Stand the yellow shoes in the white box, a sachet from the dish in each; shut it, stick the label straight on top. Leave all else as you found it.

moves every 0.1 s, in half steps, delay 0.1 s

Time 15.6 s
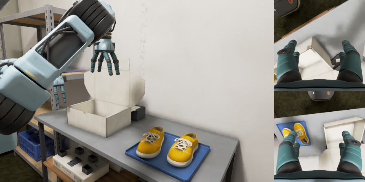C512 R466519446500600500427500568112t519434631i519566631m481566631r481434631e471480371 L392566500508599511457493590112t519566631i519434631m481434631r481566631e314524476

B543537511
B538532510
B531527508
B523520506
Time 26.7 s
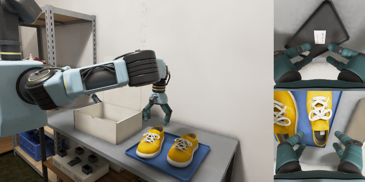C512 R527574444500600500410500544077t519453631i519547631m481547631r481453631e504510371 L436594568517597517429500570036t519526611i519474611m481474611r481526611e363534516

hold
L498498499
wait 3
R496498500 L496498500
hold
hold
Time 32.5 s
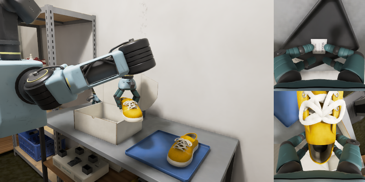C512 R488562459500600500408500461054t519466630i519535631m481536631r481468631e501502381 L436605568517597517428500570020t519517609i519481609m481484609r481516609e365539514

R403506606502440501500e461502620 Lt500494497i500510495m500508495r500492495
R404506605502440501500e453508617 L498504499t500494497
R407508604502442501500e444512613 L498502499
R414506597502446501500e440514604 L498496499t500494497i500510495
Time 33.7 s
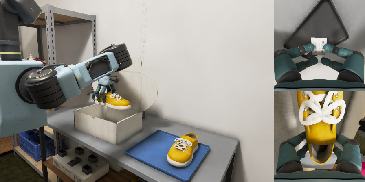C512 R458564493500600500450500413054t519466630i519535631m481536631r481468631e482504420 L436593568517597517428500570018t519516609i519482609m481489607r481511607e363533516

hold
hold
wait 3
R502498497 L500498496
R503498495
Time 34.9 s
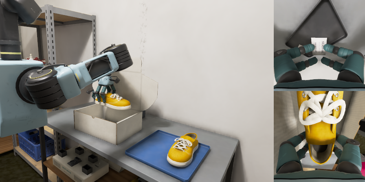C512 R459564492500600500450500413054t519466630i519535631m481536631r481468631e483504419 L436591568517597517429500570018t519516609i519482609m481488607r481512607e363532516

R508522505500502500500 L480488480
R512546508500504500500 L461476465
R510568507 L443466452
R507588504500504500500e499540516 L425456435t500496498i500506497m500501499r500499499
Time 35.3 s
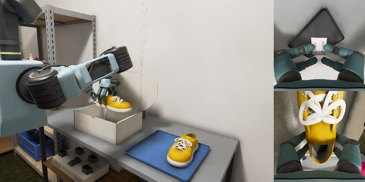C512 R460569494500600500449500414054t519466630i519535631m481536631r481468631e483506420 L432589565517597517429500570018t519516609i519482609m481488607r481512607e357531517

R503598499e499542516 L412450422t500495498i500507497m500502499r500498499
R501598498e499542513 L405446415t500495497i500508496m500503498r500497498
R499588497 L404444412t500494497i500509495m500503498r500497498
R499572497 L410444407m500503498r500497498
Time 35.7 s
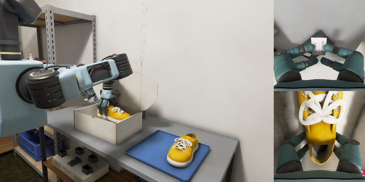C512 R461586494499600500448499415054t519466630i519535631m481536631r481468631e483513422 L417581552518597518428500570018t519516609i519482609m481490606r481510606e338529517

R500556496t500517497i500470492m500471493r500528492 L418444402i500510495m500502499r500498499
R500536496t500506500i500490499m500490499r500510499 L435448394i500509495m500501500r500499500
R502520497t500499500i500501500m500501500r500499500 L454452390i500509496m500499501r500501501
R501510498t500497500i500503500m500503500r500497500 L479462392t500495497i500508496
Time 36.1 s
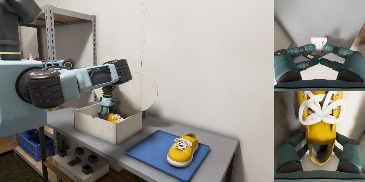C512 R461595494499600500448499415056t519464631i519536631m481537631r481467631e483519424 L404571536518597518428500570018t519516609i519482609m481492605r481508605e321526513

Rt500497500i500503500m500503500r500497500 L499472402m500498501r500502501e498488499
R499500497t500498500 L511484424t500495498i500507497m500498501r500502501e516484505
Rm500501500 L515490448t500496498e519488507
L512494470e515496507
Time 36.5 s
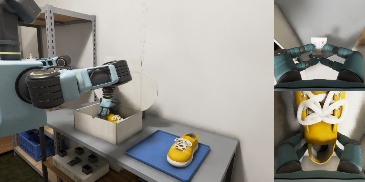C512 R461596494500600500448500415064t519461630i519541631m481541631r481463631e483519424 L404567519517597518428500570018t519516610i519482610m481490606r481510606e319524512

Lt500497498i500505497m500498501r500502501
hold
hold
Rt500500499r500500499
hold
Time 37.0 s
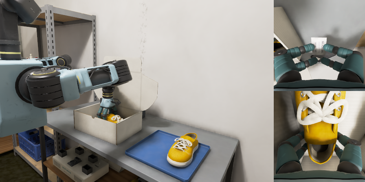C512 R461596494500600500448500415065t519460630i519541631m481541631r481463630e483519424 L405567518517597517428500570018t519516610i519482610m481488607r481512607e320524513

Rt500501499
Rt500501500m500499500
Rr500501500 L501500498
Ri500499499
hold
Rt500502500 L501498498
Ri500499500m500498500
Rr500501501
hold
R501492498r500501500 L503498495500502500500
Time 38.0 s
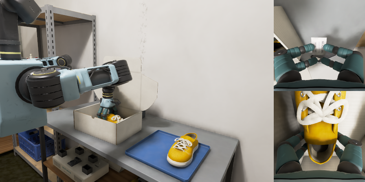C512 R461596494500600500448500415064t519461630i519541630m481541631r481463631e483519424 L405567518517597517428500570018t519516610i519482610m481488607r481512607e320524513

R501482498t500501501 L512500493500508500500
R501462498i500498501 L525502487500518500500
R500438496 L542504479501530498500
R502414494500502500500t500501500e500456488 L558504473499544497500
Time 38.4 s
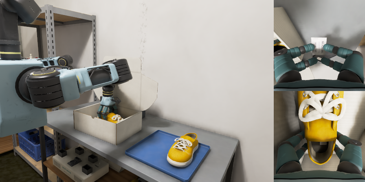C512 R461592494500600500448500415064t519461631i519541631m481541631r481463631e483518424 L408567517518597516433500574018t519516610i519482610m481488607r481512607e322524513

R507392490500504500500i500498500e501446484 L574506467500556496500
R517388480500510500500t500492500i500507500m500506500r500491500e507444474 L584508462502564494500
R533396467500518500500i500507500m500507500 L590510460503568492500i500506497
R554418449500530500500 L591510459504570491500t500496498m500501500r500499500
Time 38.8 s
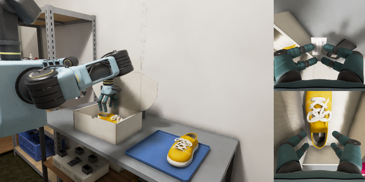C512 R463575493500600500445500417068t519458631i519542631m481542631r481460631e484510420 L420569512524597509461501592018t519516610i519482610m481488607r481512607e330525516

R572444432500540500500r500495500 L591510459505570489500i500507497e570508509
R586468422499546502500 L591508459506570487500t500495497i500507496m500502499r500498499e568506506
R594486413497550501500 L591508459507568485500i500508495e569508504
R597498408497550501500 L593510460508568484500e569512499
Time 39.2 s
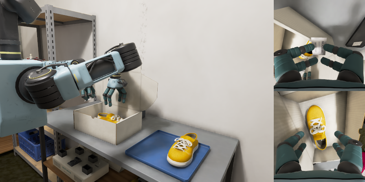C512 R475565482500600501427501431077t519454631i519546631m481546631r481453631e491503409 L436570505531595500501500600018t519516610i519482610m481489607r481511607e342526518

R600502407497552501500 L593510460509566482500i500507496
R600506407498552499500e534504410 L586510463509560482500
R601508410498552499500e528508413 L577508466510552485500t500496498m500499501r500500501
R602508411498552499500e522512414 L561506472509540487500r500501501
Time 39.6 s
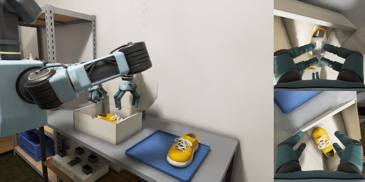C512 R492566467500600501410500456077t519454631i519546631m481547631r481453631e499503392 L452572498538592491538493592018t519516610i519482610m481490606r481510606e355528518

R605508415497552501500e518516421 L545502479507526490500i500506497
R606510421498552499500e513518432 L528502487503514492500
R610512426498552499500e509518442 Li500505498m500499501r500501501
R611512431498552499500e508520455 Lt500497498i500505497
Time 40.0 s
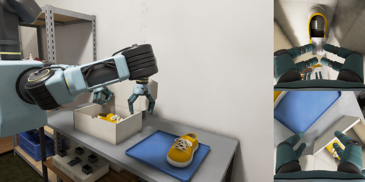C512 R510567453500600501401500485077t519454631i519546631m481547631r481453631e502506378 L460573495541590488552488585018t519516610i519482610m481489607r481511607e362529516

R615514436498552499500e504516467
R617516440498552499500
R620518444498552499500
R622518448499552497500
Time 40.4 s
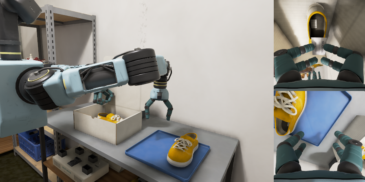C512 R530570442499600500401499516077t519454631i519546631m481547631r481453631e503509370 L460573495541590488552488585018t519516610i519482610m481489608r481511608e362530516

R621518452499552497500
R615518455499548497500
R601516461499544497500
R583512468499534497500e502514542
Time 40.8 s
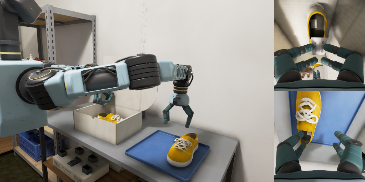C512 R551573434499600500410499544077t519454631i519546631m481547631r481453631e504512372 L460573495541590488552488585018t519516610i519482610m481489608r481511608e362530516

R559508479499524497500e498506539
R535502487499516497500e499506528
Re499504516
R504498498
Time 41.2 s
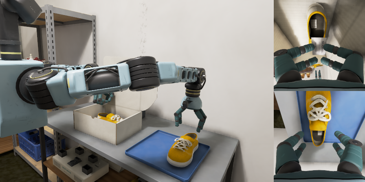C512 R561575430499600500418499557077t519454631i519546631m481547631r481453631e504514378 L460573495541590488552488585018t519516610i519482610m481489608r481511608e362530516

hold
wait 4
R494498501 L494498501
R493498503
hold
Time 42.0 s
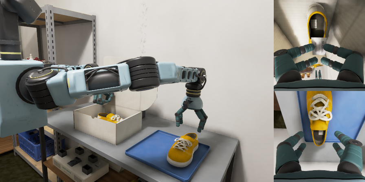C512 R561575430500600500418500558077t519454631i519546631m481547631r481453631e504514378 L460573495541590488552488585018t519516610i519482610m481489608r481511608e362530516

hold
hold
R498504499500502500500m500499500r500501500 L494512501
R500516500500504500500 L494528501
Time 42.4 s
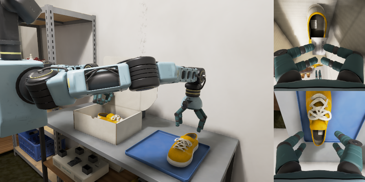C512 R561575431500600500418500558077t519454631i519546631m481547631r481453631e504514378 L460573495541590488552488585018t519516610i519482610m481489608r481511608e362530516

R502536501500506500500 L493550503
R502554504500508500500 L493566503
R501570503 L494572501
R499576502 L496564500r500501500
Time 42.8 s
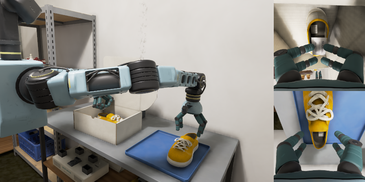C512 R562581431499600500420499561077t519454631i519546631m481546631r481454631e505517380 L459582496541590488552488585018t519516610i519482610m481489608r481511608e361533516

R498568499 L497544498t500500499i500502498m500496501r500504501
R497556498 L497526498t500506500i500496500m500490502r500510502
R497538498 Lt500510501i500492501m500486503r500514503
R496524500 Lt500510501i500491501m500488502
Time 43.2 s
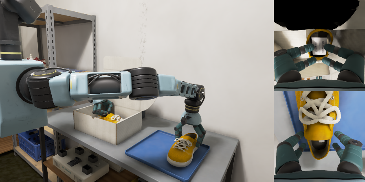C512 R562593431499600500421499561077t519454631i519546631m481546631r481454631e505522382 L459590496541590488552488585022t519519610i519481610m481483609r481517609e360537516

Lt500506501
Li500495501
R498500499
Rt500506500i500496499m500495500r500506500 Li500497501r500501500
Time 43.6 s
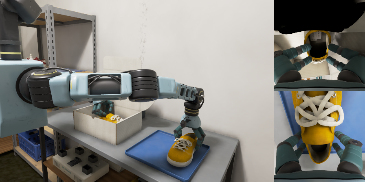C512 R562595431499600500421499561077t519454631i519546631m481546631r481454631e505524382 L459590496541590488552488585036t519526611i519475610m481474611r481526611e360537516

Ri500496499 Li500497501
Rt500506500i500495500m500495500r500506500
Rt500506500i500494500m500495500r500506500
Rt500506500i500494500m500495500r500506500
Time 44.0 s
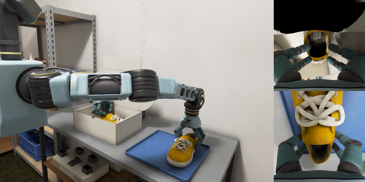C512 R562596431499600500421499561066t519460631i519542631m481541631r481459631e505524382 L459590496541590488552488585036t519526611i519474610m481474611r481526611e360537516

Rt500501500i500499500m500495500r500505500
Rm500499500r500505500 Li500497502
Rt500510499i500484499m500485499r500514499
Rt500521497i500469494m500470494r500529494
Rt500529493i500457487m500458487r500540487
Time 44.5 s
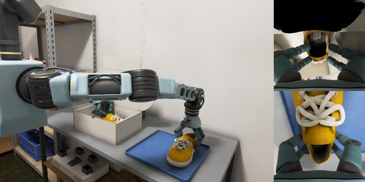C512 R562596431499600500421499561061t519463631i519540631m481538631r481464631e505524382 L459590496541590488552488585037t519526611i519473611m481474611r481526611e360537516

Rt500527493 Li500497501
hold
R496498500
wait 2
R497488498 L498488499t500505505i500491506m500494505r500506505
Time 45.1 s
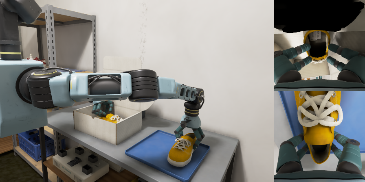C512 R562596431499600500421499561054t519466630i519536631m481534631r481467631e505524382 L459590496541590488552488585037t519526611i519473611m481474611r481526611e361537516

R497472498e500486504 L497472501t500508507i500486509m500491507r500508507
R496446500500494500500e498472499 L496444500i500486508e501470506
R493420500500488500500 L492420502500498500500i500489505
R483396504500478500500 L478402505500494500500i500498501r500502501
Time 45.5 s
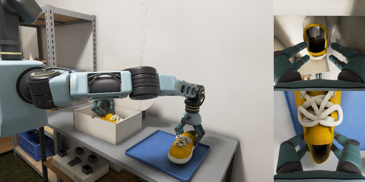C512 R562591431500600500420499560054t519466630i519536631m481534631r481467631e505522381 L459584496541590488552488585056t519534617i519462619m481466617r481534617e360535516

R475384505498470499500 L460400510498490499500i500503498
R456384512498464499500 L432416520498484496500i500505497
R437394517500460500500e493454474 L406438528498480496500
R414414526500458500500e491458470 L385466535496476495500
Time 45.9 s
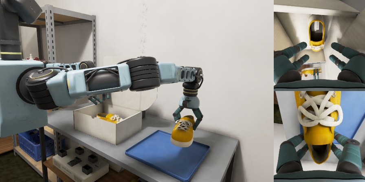C512 R558572433500600500411500545054t519466630i519536631m481534631r481467631e504514377 L452568498543590490545488588054t519535618i519464618m481465617r481535618e355528518

R395434530499458502500e491466470 L374488540496474495500
R383458534499458502500e493478474 L370506547494472494500
R375476536499458502500e496484481 L374514555494474494500
R371490541499458502500e497490491 L389526569493474496500
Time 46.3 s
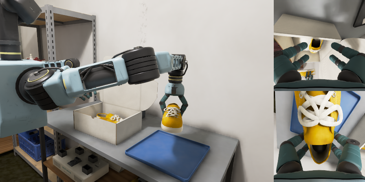C512 R541561438501600500402500521054t519466630i519536631m481534631r481467631e503508371 L431566505548588495531488594053t519535618i519465617m481465617r481535618e332528517

R369496541499458502500e497490501 L410536580493474496500
R369500544499456502500e497488512 L447548594494474494500
R371502545499456502500e496486524 L479556603496472495500
R371504548501456503500e496486533 L515560605496474495500
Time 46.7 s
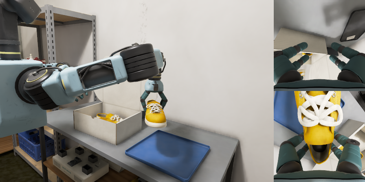C512 R519561445501600500400501496054t519466630i519536631m481534631r481467631e502506370 L418572519552586499516491598053t519535618i519465617m481465617r481535618e314529510

R373504549501458503500e493484543 L542560605495472492500
R374504552501458503500e491484554 L564558601495474492500
R375504553501458503500e489482565 L578554598497474491500
R374506555499458502500e486484574 L588548592497474491500
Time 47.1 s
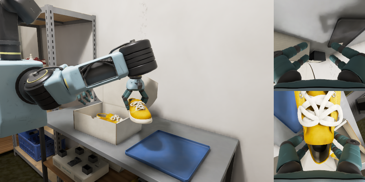C512 R498561454501600500404501471054t519466630i519536631m481534631r481467631e501503376 L425583538555584504500495600053t519535618i519465617m481465617r481535618e320532512

R373506556499458502500e481486581 L593546588497474491500
R375506557501456503500e475488586 L600540586497476491500
R375506557501456503500e469488589 L602534582498480492500
R377508558501456503500 L600526574499486494500
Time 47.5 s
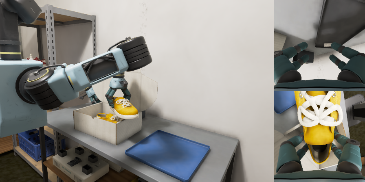C512 R474562465501600500416500445054t519466630i519536631m481534631r481467631e497499392 L443591556558581509485500599053t519535618i519465617m481465617r481535618e342538517

R378506557501458503500 L589520562500490496500
R387506553501462503500 L569514544
R401506546501468503500e456502576 L548508529
R423504534502476501500 L527502513
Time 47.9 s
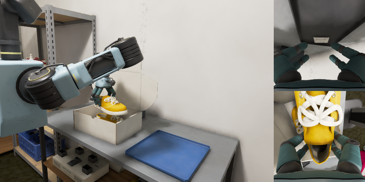C512 R457563474500600500429500429054t519466630i519536631m481534631r481467631e492499404 L455594565559580511481501598053t519535618i519465617m481465617r481535618e357541516

R447502523502482501500
R469500511
hold
hold
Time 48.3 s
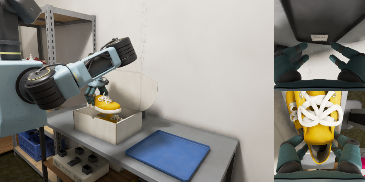C512 R449564478500600500437500423054t519466630i519536631m481534631r481467631e487499412 L457594566559580511481500598053t519535618i519465617m481465617r481535618e363541515

hold
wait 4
R503500495 L500498496
L502498494
hold
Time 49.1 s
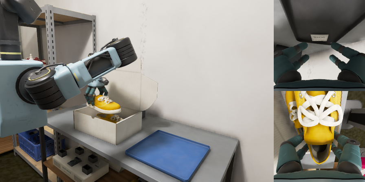C512 R449564478500600500437500423054t519466630i519536631m481534631r481467631e487499412 L458594566559580512481500598053t519535618i519465617m481465617r481535618e363541515

hold
hold
R498510496498498499500 L504504498
R497524493t500523494m500463486r500536486 L507510500
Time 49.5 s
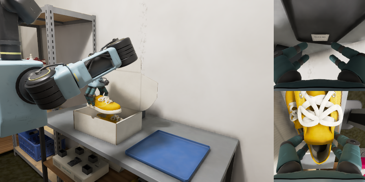C512 R449565478500600500437500422054t519466630i519536631m481534631r481467631e487499412 L458595566559580512481500598053t519535618i519465617m481465617r481535618e363541515

R497550493500496500500 L512522500
R497572493500496500500e505526510 L514530500
R499590494e504534517 L513532499
R498598496e503538518 L508530498
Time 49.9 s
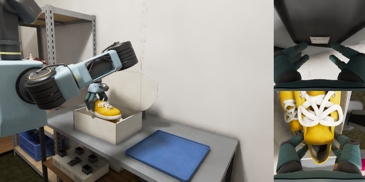C512 R449576477500600500439500421054t519466630i519536631m481534631r481467631e488503413 L460599566559580511481500598053t519535618i519465617m481465617r481535618e368543513

R498594496e501542520 L506524499
R498586496e501540517 L504518498
R501570498e500536514 L504520498
R502554501t500518497i500470493m500471492r500528492e497524512 Lt500493494i500507494m500507494r500493494
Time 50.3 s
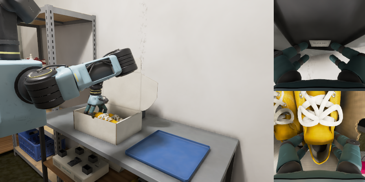C512 R448589476500600500439500421054t519466630i519536631m481534631r481467631e488509416 L461601566559580512481499598052t519534617i519466617m481465617r481535618e370544512

R502536501t500506500i500490499m500490499r500510499 L503522499t500489492i500511492m500511491r500489491
R501522503t500499500i500501500m500501500r500499500 Lt500490493i500510493m500511492r500490492
Rt500497500i500503500m500503500r500497500 Lt500491497i500509497m500509496r500491496
Rt500496500i500504500m500503500r500496500 Lt500489500i500511500m500510499r500490499
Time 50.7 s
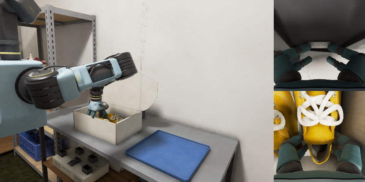C512 R448596477500600500439500421059t519464631i519539631m481537631r481465631e487512418 L462602566559580512481500598034t519525609i519475609m481475610r481525610e372545511

Ri500502500m500502500 Lt500499500i500501500m500503500r500494500
Lt500498498i500505497m500502498r500499498
Ri500501500 Lt500497496i500508495m500503497r500499497
Lt500495497i500510495m500505496r500497496
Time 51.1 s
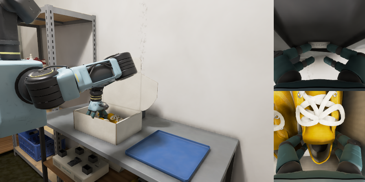C512 R448596477500600500439500421064t519461631i519541631m481539631r481462631e487512418 L462602566559580512481500598032t519523609i519475609m481481609r481519609e372545511

Li500509496
Lt500493498i500510496m500505498r500496498
Ri500500499r500500499 Li500510496m500503499
hold
